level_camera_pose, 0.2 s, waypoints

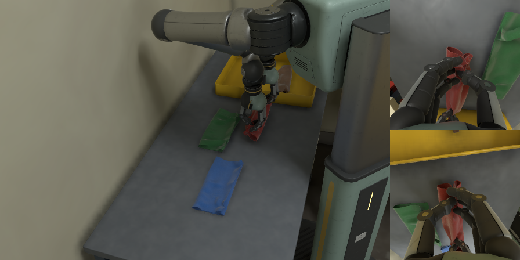R 220 926 1379, 3 100 -2, 92 -3 -38, 1, tips 0 -6 144, 23 -6 143, 0 12 147, -23 1 145. L 152 928 1215, 4 100 0, -93 4 38, 1, tips 0 13 145, 23 4 145, 0 -6 147, -23 5 144. Base. Camera 998, -4 61 79, 100 7 0
R555732595503600498592497462001t500500500i500500500m500500500r500500500 L538732554504600500407504538001t500500500i500500500m500500500r500500500 B500500500

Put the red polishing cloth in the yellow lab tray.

R555727595503600498592497462000t500512493m500490497r500497498 L539728554504600499407504538000t500486494i500503499m500512495r500502499
